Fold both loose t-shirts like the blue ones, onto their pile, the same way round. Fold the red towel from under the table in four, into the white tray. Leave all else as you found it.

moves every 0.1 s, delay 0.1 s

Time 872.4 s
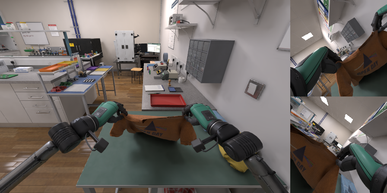C528 R547575352483571569482429569000t515547621i521558626m504555624r488551622l472553609e597601238 L479574351535571561465570438000t515451621i521441627m504446625r487452622l473450609e397587251 E500526

hold
hold
hold
hold
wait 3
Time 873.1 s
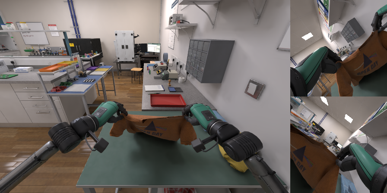C528 R547575352483571569482429569000t515547621i521558626m504555624r488551622l472553609e597601238 L479574351535571561465570438000t515451621i521441627m504446625r487452622l473450609e397587251 E500526

hold
hold
hold
hold
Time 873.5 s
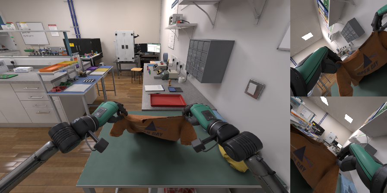C528 R547575352483571569482429569000t515547621i521558626m504555624r488551622l472553609e597601238 L479574351535571561465570438000t515451621i521441627m504446625r487452622l473450609e397587251 E500526

hold
hold
hold
hold
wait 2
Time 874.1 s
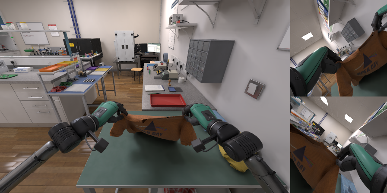C528 R547575352483571569482429569000t515547621i521558626m504555624r488551622l472553609e597601238 L479574351535571561465570438000t515451621i521441627m504446625r487452622l473450609e397587251 E500526

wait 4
R503507495 L502507495
R505514490 L504515491
R505516488 L505518489
R505516489 L505517488
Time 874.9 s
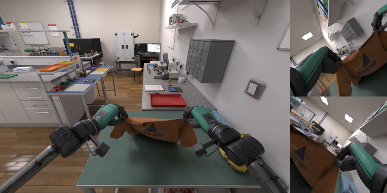C528 R548578349483571568482429569000t515547621i521558626m504555624r488551622l472553609e597602234 L480578349535571561465570438000t515451621i521441627m504446625r487452622l473450609e398588248 E500526

R505517489 L504517489
R505517490 L504517490
R504516490 L504517490
R504516490499501500500 L504516490500499500500
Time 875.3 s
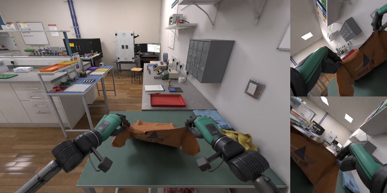C528 R551587344483571569482429568000t515547621i521558626m504555624r488551622l472553609e598601223 L483586344535571561465570438000t515451621i521441627m504446625r487452622l473450609e401593241 E500526

R504516490 L503515490
R503515490500501500500 L503515490500499500500
R503515490 L503516491500499500500
R504516491500501500500 L503516491500499500500
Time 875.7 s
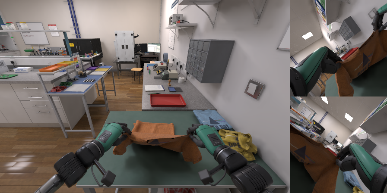C528 R552593341483571569483430569000t515547621i521558626m504555624r488551622l472553609e596601217 L484592340534571562466571438000t515451621i521441627m504446625r487452622l473450609e403596235 E500526

R504516491500502500500 L503516490500499500500
R503514491 L503515491500499500500
R502509494 L502509494500499500500
hold
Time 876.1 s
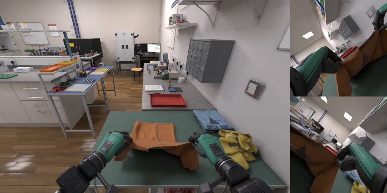C528 R554599337485571569485429569000t515547621i521558626m504555624r488551622l472553609e593601209 L485599336533571563467571438000t515451621i521441627m504446625r487452622l473450609e407599228 E500526

hold
hold
hold
hold
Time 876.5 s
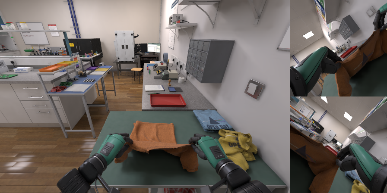C528 R554600336485571569485429569000t515547621i521558626m504555624r488551622l472553609e593600208 L486600336533571563467571437000t515451621i521441627m504446625r487452622l473450609e408600227 E500526

hold
hold
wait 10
R499503494 L499504495500499500500
R498507489 L498507489500497500500
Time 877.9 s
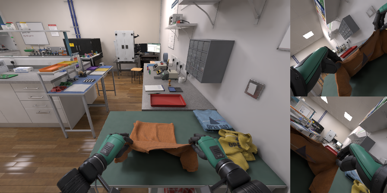C528 R554601335485571569485429569000t515547621i521558626m504555624r488551622l472553609e593600207 L485601335532571563467571437000t515451621i521441627m504446625r487452622l473450609e408600226 E500526

R499509487 L498508486500497500500
R499509487 L498509487500497500500
R498509487 L498509488500496500500
R498509487 L498509488500496500500
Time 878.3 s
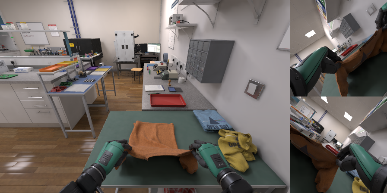C528 R553605330485571569485429569000t515547621i521558626m504555624r488551622l472553609e591599200 L485605330529571564471571436000t515451621i521441627m504446625r487452622l473450609e413602216 E500526

R498511487 L498511487500497500500
R497512487499500500500 L497512487499497500500
R496513487 L497513487499497500500
R496513487499500500500 L497513487499497501500
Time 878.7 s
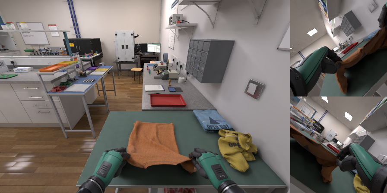C528 R552609325485571569485430570000t515547621i521558626m504555624r488551622l472553609e589597195 L484609325527571565474570434000t515451621i521441627m504446625r487452622l473450609e417602208 E500526

R497514487 L497513487499497501500
R497514487499500500500 L496513487499497500500
R497514488 L496515488499497500500
R497515489498500500500 L497515490499497501500
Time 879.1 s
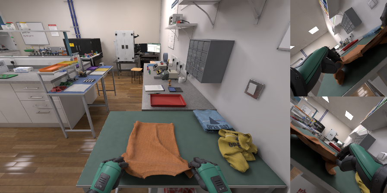C528 R550615319485572568485431570000t515547621i521558626m504555624r488551622l472553609e585595189 L482615319524572565476569432000t515451621i521441627m504446625r487452622l473450609e423600198 E500526

R497516490 L498515491499496501500
R497516491498500499500 L497516491499496501500
R497515491 L497516490498497501500
R498514491499500500500 L497514491498497500500
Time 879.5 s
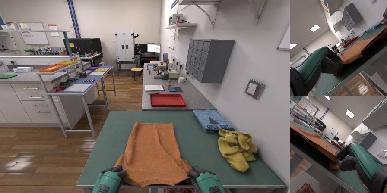C528 R549622315486574566484433572000t515547621i521558626m504555624r488551622l472553609e582593185 L481622314519573565479568430000t515451621i521441627m504446625r487452622l473450609e431599190 E500526

R498509494499500500500 L498509494
hold
hold
hold
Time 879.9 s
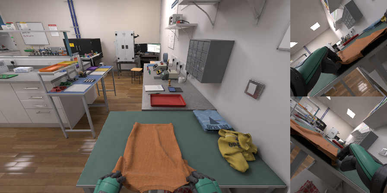C528 R548626313486574565484433573000t515547621i521558626m504555624r488551622l472553609e581592184 L480626312518574564480567428000t515451621i521441627m504446625r487452622l473450609e435597187 E500526

E500501
E500516
E500544
E500574
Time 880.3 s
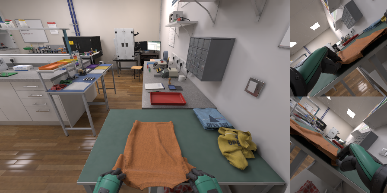C530 R548625313486574565484433573000t515547621i521558626m504555624r488551622l472553609e581591184 L480625313518574564480567428000t515451621i521441627m504446625r487452622l473450609e435596187 E500528

E500590
E500584
E500557
hold
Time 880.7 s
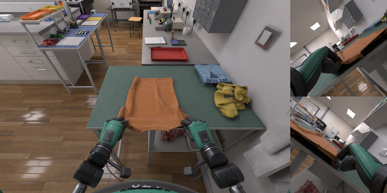C550 R549618317486575565484433573000t515547621i521558626m504555624r488551622l472553609e581584187 L481618317519574564480567429000t515451621i521441627m504446625r487452622l473450609e434589191 E500548

hold
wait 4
Rt503519491
Rt502512495i500486495m501496498r500502500l500502500 Lt503488494i498518493m500504498r500497500l499497501
Rt501497501i500496498m500503500r500507500l500508500 Lt501504500i499506496m500496499r500493500l499491501
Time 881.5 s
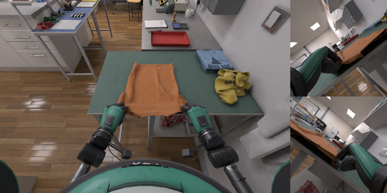C554 R549617318486575565485433573000t515547621i521559626m504555625r488551622l472553609e580583188 L481617318519574564480567429000t515451621i521441627m504446625r487452622l473450609e434588192 E500552

Rt500485503i500504499m500509500r500509499l500511500 Lt500518503i500494499m500490500r500482502l500485500
Rt499482504i499506500m500509501l500507500 Lt500521504i500493499m501489501r500486501l500487500
Rt499483503i499507500r500508500l500507500 Lt500519503i500494499m501492501r500493499
Rt500493501i500503500 Lt500507501i500498499m500497500r500498498l500497500
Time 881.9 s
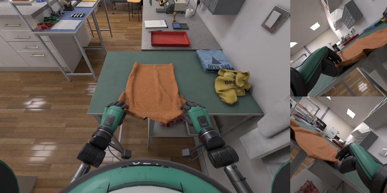C554 R549617318486575565485433573016t515532624i521563625m504563625r488560621l472563609e581583188 L481617318519574564480567429017t515468624i521436626m504436625r487436623l472435610e434588192 E500552

Rt500499500 Lt500501500
Rt500501500i500501500m500501500r500503500l500502500 Lt500501500i500498500m500499500r500497500l501497500
R500500499t500494500i500507500m500507500r500507500l500507500 Lt500506500i500493500m500493500r500492500l501492500
R501500498t500499500i500502500m500502500r500502500l500502500 L500500498t500502500i500498500m500498500r500497500l500497500
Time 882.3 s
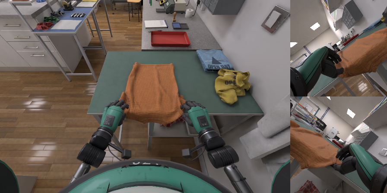C554 R549617318486575565485433573022t515528625i521565625m504565626r488566622l472567609e581583188 L481617318519574564480567429023t515473624i521434625m504434625r487434621l472432610e434588192 E500552

R503498495501500501500t500494500i500506500m500506500r500506500l500506500 L497498494501501500500t500506500i500494500m500494500r500494500l500494500
R504497491503499501500t500492500i500507500m500507500r500508500l500508500 L494497489503502500500t500507500i500493500m500493500r500493500l500493500
R505497489504499501500 L493497487504502499500
R506496490504500501500 L492497487503502499500
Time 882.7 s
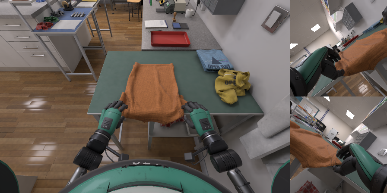C554 R550616314485572568485431570041t515519625i521575625m504575626r488576622l472578610e582580185 L479616314521572567479570431041t515481624i521425625m504425625r487424622l473422610e433584188 E500552

R507492495504500501500 L490492494504503499500
R509487502504499501500i500501500 L487487502505505499500
R510484506505498501500 L485485506505505498500
R510484506505498501500 L485484506505505498500
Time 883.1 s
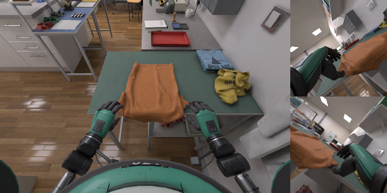C553 R553611314483568571485426566044t515517625i521576625m504576626r488577622l472579609e584577184 L474611313525567569476574437044t515482624i521424625m504424625r487423621l473421610e428582187 E500552

R510484505505499501500 L485484505505506498500
R510484506505499501500 L485484506504506498500
R509486516502501500500 L484486515501504499500
R510488528498502500500 L484488527498504501500
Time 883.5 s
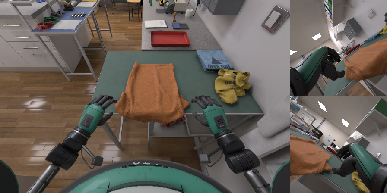C553 R558604319481562576485422561044t515517625i521576625m504576626r488577622l472579609e590577188 L467604317533562571473578443044t515482624i521424625m504424625r487423621l473421610e412579194 E500552

R510489534496503499500 L484490534496504502500
R510489535495503499500 L484490535496504502500
R510489534495504499500 L484490533496503502500
R510489532496504499500 L485489532496503503500
